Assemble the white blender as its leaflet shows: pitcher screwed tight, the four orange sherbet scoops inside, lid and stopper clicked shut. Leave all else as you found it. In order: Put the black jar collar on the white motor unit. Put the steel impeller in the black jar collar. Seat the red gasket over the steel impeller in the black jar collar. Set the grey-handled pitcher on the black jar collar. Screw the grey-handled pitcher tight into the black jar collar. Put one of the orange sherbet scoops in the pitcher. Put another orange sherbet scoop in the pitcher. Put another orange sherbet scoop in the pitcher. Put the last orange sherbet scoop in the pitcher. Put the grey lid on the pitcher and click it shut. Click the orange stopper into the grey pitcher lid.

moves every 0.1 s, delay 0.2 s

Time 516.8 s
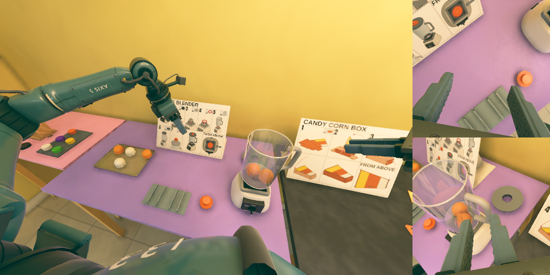C540 R587555311455559567583500556021e632538203 L471575358534592520550500413066e390537302 E515540

L442524520505477495500
L442525520506476496500
L441525521506476496500
L442524521506476497500
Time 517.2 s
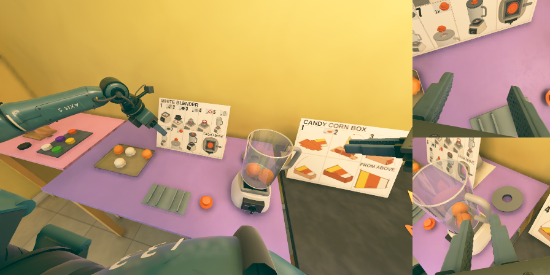C540 R587555311455559567583500556021e632538203 L446585367532587537576500435066e379539288 E515540

L442525521507476497500
L442525521508476498500
L440526521508476498500
L440526521508475499500
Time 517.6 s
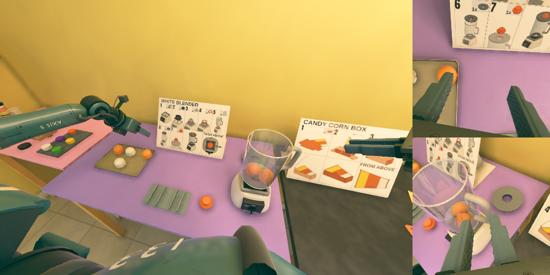C540 R587555311455559567583500556021e632538203 L422596376520581555594500465066e375540280 E515540

L441527521508475500500
L442528521508475501500
L444530521508476501500
L446531521508476501500e512513522
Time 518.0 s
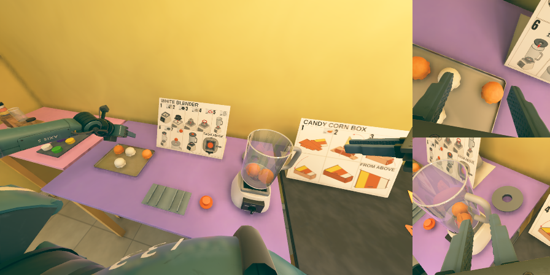C540 R587555311455559567583500556021e632538203 L396607386499574567600500501066e375543281 E515540

L453531519507478502500
L462528517506481503500
L476525512504487502500
L487519508503492501500
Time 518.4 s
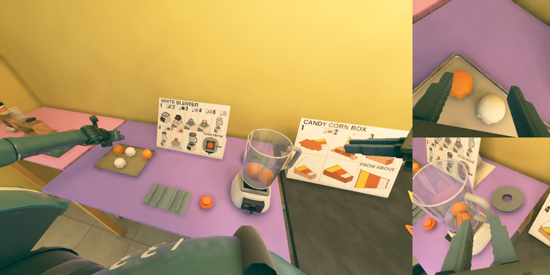C540 R587555311455559567583500556021e632538203 L375620394476567570594500533066e381549290 E515540

L495510504
hold
hold
L501500501
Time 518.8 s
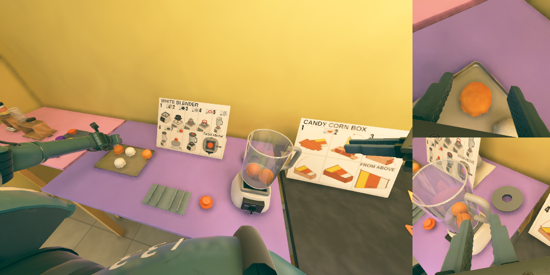C540 R587555311455559567583500556021e632538203 L369627396468564570591500542066e384553293 E515540

hold
L500501500
L500508500
L500516502500499501500
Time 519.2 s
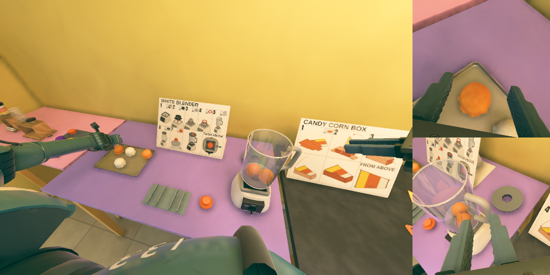C540 R587555311455559567583500556021e632538203 L369627397468564570591500542066e384553294 E515540

L501526503
L500531504
L499528503
L499519503
